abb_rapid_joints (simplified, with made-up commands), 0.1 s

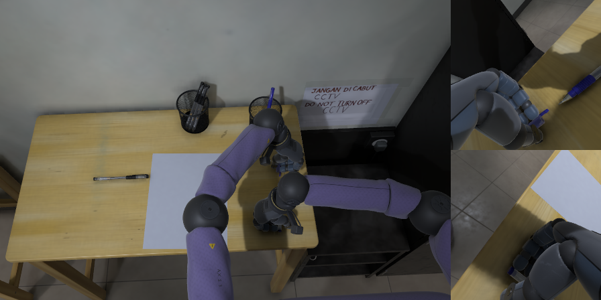R joints 106 -6 -92 74 90 -72 -4, 510 112 4, -4 -37 -93, 10 92 -38, 19, tips 19 1 106, 26 36 98, 7 36 98. L joints 111 10 -103 49 -58 70 117, 675 69 15, 3 22 -98, 10 97 22, 5, tips 15 -16 107, 26 -37 100, 7 -37 100. Torso joints 135. Camera 168 247 1012, 50 -2 -87, -5 -100 -1
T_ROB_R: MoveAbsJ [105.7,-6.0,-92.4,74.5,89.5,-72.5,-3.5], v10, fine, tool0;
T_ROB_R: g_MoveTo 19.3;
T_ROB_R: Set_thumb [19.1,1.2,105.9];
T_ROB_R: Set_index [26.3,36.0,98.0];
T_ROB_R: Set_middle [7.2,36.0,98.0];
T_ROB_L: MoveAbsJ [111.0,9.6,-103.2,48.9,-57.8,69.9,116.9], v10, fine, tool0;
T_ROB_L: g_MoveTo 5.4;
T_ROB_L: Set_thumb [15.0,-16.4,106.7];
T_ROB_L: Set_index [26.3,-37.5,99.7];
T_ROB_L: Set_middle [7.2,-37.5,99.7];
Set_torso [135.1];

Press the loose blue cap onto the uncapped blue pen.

T_ROB_R: MoveAbsJ [105.5,-5.7,-92.5,74.8,89.4,-72.3,-3.1], v20, fine, tool0;
T_ROB_R: g_MoveTo 19.4;
T_ROB_R: Set_thumb [18.7,0.2,106.2];
T_ROB_R: Set_index [26.3,36.5,97.9];
T_ROB_R: Set_middle [7.2,35.5,97.9];
T_ROB_L: MoveAbsJ [111.5,9.1,-104.8,48.2,-56.1,69.5,116.1], v80, fine, tool0;
T_ROB_L: g_MoveTo 0.0;
T_ROB_L: Set_thumb [16.0,-28.1,104.8];
T_ROB_L: Set_index [26.3,-34.1,97.5];
T_ROB_L: Set_middle [7.2,-34.5,97.3];
Set_torso [136.0];
